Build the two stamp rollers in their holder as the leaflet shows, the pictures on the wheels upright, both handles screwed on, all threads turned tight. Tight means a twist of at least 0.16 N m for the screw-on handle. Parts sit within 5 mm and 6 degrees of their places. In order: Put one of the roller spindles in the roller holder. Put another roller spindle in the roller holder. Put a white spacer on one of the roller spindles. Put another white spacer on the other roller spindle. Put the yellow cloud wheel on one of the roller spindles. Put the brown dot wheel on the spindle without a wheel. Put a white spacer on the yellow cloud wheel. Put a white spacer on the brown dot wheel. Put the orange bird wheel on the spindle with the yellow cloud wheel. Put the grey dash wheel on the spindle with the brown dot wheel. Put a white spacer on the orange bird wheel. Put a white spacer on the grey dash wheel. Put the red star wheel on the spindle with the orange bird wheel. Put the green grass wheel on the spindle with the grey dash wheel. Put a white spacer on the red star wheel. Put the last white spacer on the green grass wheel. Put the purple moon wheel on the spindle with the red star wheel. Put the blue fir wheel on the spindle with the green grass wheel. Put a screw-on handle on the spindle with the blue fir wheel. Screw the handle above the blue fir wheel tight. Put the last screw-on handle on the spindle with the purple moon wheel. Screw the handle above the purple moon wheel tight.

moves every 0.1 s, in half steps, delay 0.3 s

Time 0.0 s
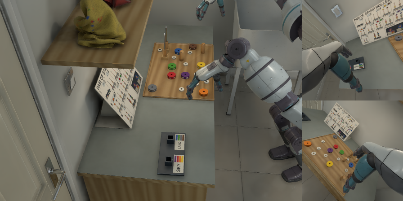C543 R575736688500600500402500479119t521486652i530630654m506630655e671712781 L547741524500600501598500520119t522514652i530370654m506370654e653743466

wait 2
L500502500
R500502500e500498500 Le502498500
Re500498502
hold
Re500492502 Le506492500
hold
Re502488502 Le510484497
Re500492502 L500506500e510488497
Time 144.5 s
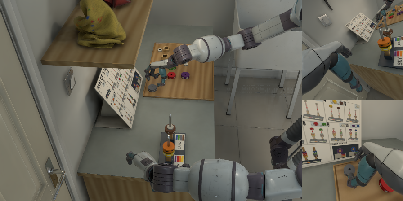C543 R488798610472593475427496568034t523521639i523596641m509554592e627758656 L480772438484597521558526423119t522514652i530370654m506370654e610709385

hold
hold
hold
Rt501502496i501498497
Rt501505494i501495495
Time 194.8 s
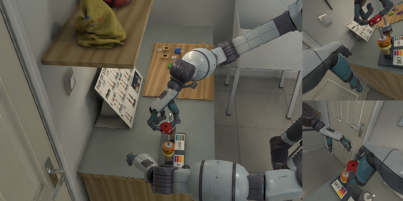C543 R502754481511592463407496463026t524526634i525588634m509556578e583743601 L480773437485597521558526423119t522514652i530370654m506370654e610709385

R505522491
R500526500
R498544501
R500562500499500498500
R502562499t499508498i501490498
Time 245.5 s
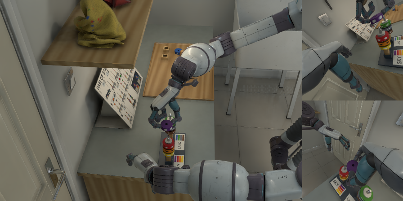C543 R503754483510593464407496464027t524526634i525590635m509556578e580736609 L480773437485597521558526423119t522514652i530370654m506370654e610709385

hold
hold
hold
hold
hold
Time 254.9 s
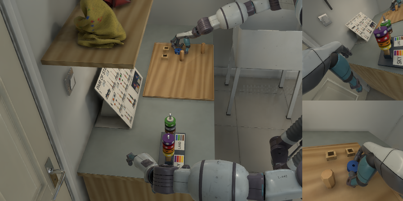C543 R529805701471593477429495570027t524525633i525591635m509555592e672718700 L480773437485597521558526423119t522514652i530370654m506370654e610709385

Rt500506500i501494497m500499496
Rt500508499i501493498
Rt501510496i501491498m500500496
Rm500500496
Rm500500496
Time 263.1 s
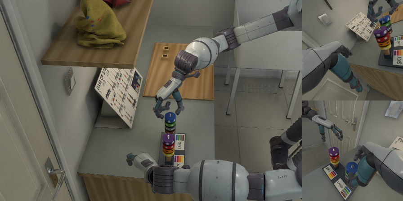C543 R508760509510592463407495463034t523521640i523596641m509555592e591741630 L480773437485597521558526423119t522514652i530370654m506370654e610709385

R504484535
R502496516
R501500502
hold
hold
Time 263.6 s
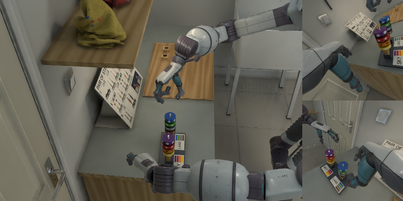C543 R508750521510592463407495463034t523520639i523596641m509555592e592735641 L480773437485597521558526423119t522514652i530370654m506370654e610709386

Rt500499501i500501502m500500502
Rt501493506i501509508m499501514
Rt502482512i503521513m498514539
Rt500474512i505528510m499550556
Rt498474506i508522504m501566547
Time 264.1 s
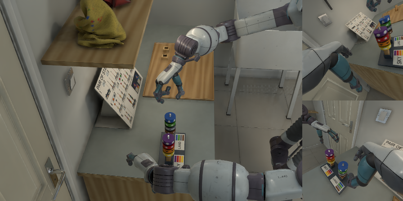C543 R508750521510592463407495463036t523520640i523597642m509554594e592735641 L480773437485597521558526423119t522514652i530370654m506370654e610709385

Rt500483501i507511500m502555522
Rt499494500i505504500m502530503
Rt499497499m501515499
hold
hold
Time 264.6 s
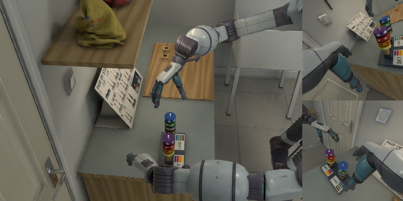C543 R508750521510593463407495463116t523487652i532629654m508619655e592735641 L480773437485597521558526423119t522514652i530370654m506370654e610709385

hold
Re502508495
Re508526482
R500500500e512542471
Re513540469
hold
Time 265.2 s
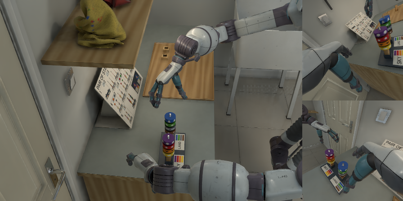C543 R508750521510593463407495463119t522486651i533628654m509630654e592736641 L480773437485597521558526423119t522514652i530370654m506370654e610709385

hold
hold
hold
hold
R502500504t499504501i500499500m500499500
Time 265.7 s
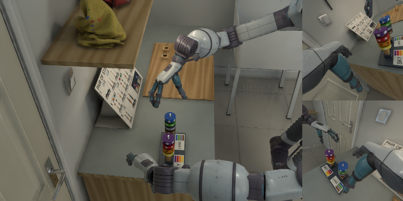C543 R508750521510592463407495463119t522486651i533628654m509630654e595742636 L480773437485597521558526423119t522514652i530370654m506370654e610709385

R504504524502506499500t499508502i500496500m500496500
R509510553504512498500t500511502i500493500m500492500
R514518587506518498500t500512501i501494499m500490500
R519522613507522497500t500509500i501494498m500489500
R522526627509524496500i501494499m500489500
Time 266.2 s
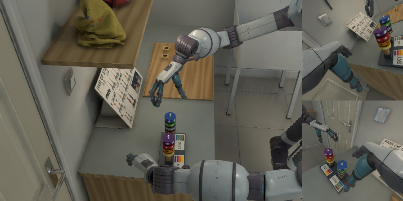C543 R509751524509593464406496466113t521491653i533622656m509627654e595743637 L480773437485597521558526423119t522514652i530370654m506370654e610709385

R521526630510526498500i500492500m500489500
R521526630510526498500t500487498i500490500m500489500
R521526630511526495500i500489500m500489500e564486577
R520526632511528495500i500489500m500489500e563480574
R520528632511528495500i500489500m500489500e565480568
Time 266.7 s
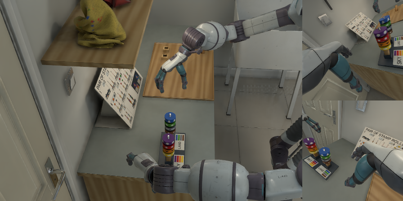C543 R513757554504595469401499485088t521502654i534612655m509610654e609744654 L480773437485597521558526423119t522514652i530370654m506370654e610709385

R522528632511526495500i500489500m500489500e567482563
R521526630511526495500t500501500i500494500m500499500e566478559
R521526630511526495500t500507501i499500500m500500499e565474558
R519526631510528498500t500502500i500499500m500499500e563472554
R521528630509528496500t500504500i500496500m500496500
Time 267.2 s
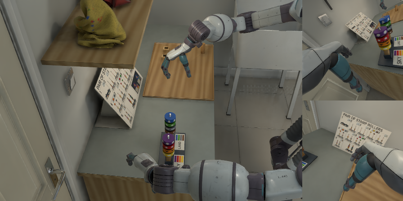C543 R519764588500597476400503509083t521490653i534594655m509593654e626740673 L480773437485597521558526423119t522514652i530370654m506370654e610709385

R521528630511526495500t500504500
R519524631512526497500t500508500m500496500
R519526631512526497500t500510500
R519528631512526497500t500510499i500499500e551464535
R521528630511528495500t500510500
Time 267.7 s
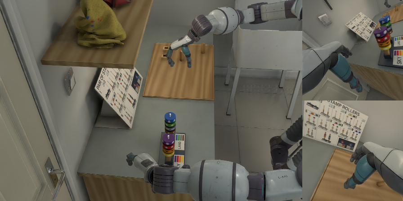C543 R524770622499599485406504533073t521497654i534590655m509592654e643734686 L480773437485597521558526423119t522514652i530370654m506370654e610709385

R519526631509528496500t500510500
R520528628509526496500t500511500
R519524624510526498500t500512500
R519524613510524498500t500512500e527474517
R512518586508518499500t500504500i500498500m500498500
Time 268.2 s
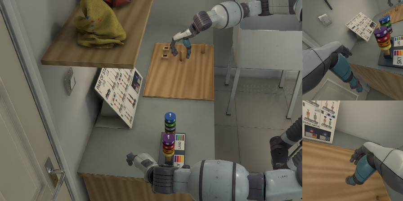C543 R529777655499600493416503555056t522512653i534589655m509589654e656725694 L480773437485597521558526423119t522514652i530370654m506370654e610709385

R508510555506512498500t500507499i500496499m500496499
R504504524504506498500t500502500i500501500m500501500
Rt500502500i500501500m500501500
Rt500501501i500503501m500503501
Rt500501500i500501500
